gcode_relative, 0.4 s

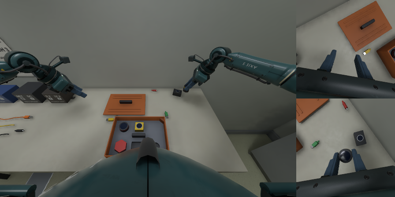R 558 -228 135, 16 35 -92, 92 -39 1, 33. L 475 332 165, 30 -31 -90, -70 -72 1, 49. Base. Head 0 46. Camera 110 0 496, 70 0 -72, 0 -100 0

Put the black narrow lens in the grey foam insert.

T1 G91 G1 X-89.8 Y57.9 Z0.6 A-0.8 B0.3 C11.3 S21.9
